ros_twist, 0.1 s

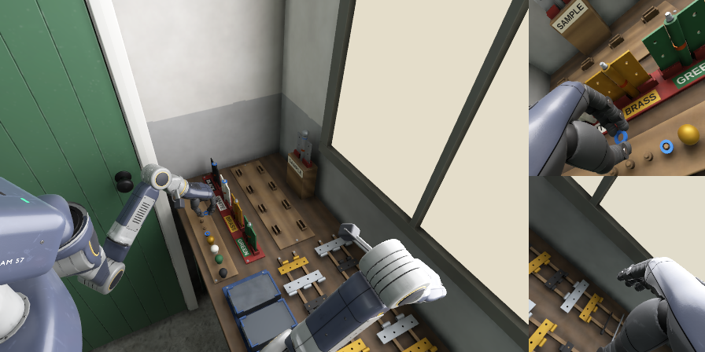R 581 -198 1170, 0 0 -100, 100 0 0, 96, tips 15 -12 123, 21 106 124, 4 106 125, -13 107 122, -28 104 102. L 440 413 939, 3 0 -100, -100 7 -3, 12, tips 15 -33 124, 23 -59 125, 6 -61 125, -10 -42 57, -22 -41 52. Base. Camera 199 -311 1749, 42 63 -66, 83 -55 0

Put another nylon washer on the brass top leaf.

right_twist: {linear: {x: 0.000, y: 0.000, z: 0.000}, angular: {x: 0.00, y: 0.00, z: 0.00}}
right_gripper: {position: 0.096}
right_thumb: {thumb_x: 0.000, thumb_y: 0.000, thumb_z: 0.000}
right_index: {index_x: 0.000, index_y: 0.000, index_z: 0.000}
right_middle: {middle_x: 0.000, middle_y: 0.000, middle_z: 0.000}
right_ring: {ring_x: 0.000, ring_y: 0.000, ring_z: 0.000}
right_little: {little_x: 0.000, little_y: 0.000, little_z: 0.000}
left_twist: {linear: {x: 0.136, y: -0.025, z: 0.146}, angular: {x: 0.00, y: 0.01, z: 0.07}}
left_gripper: {position: 0.000}
left_thumb: {thumb_x: 0.000, thumb_y: 0.000, thumb_z: 0.000}
left_index: {index_x: 0.000, index_y: 0.000, index_z: 0.000}
left_middle: {middle_x: 0.000, middle_y: 0.000, middle_z: 0.000}
left_ring: {ring_x: 0.000, ring_y: 0.000, ring_z: 0.000}
left_little: {little_x: 0.000, little_y: 0.000, little_z: 0.000}
cmd_vel: {linear: {x: 0.000, y: 0.000}, angular: {z: 0.00}}
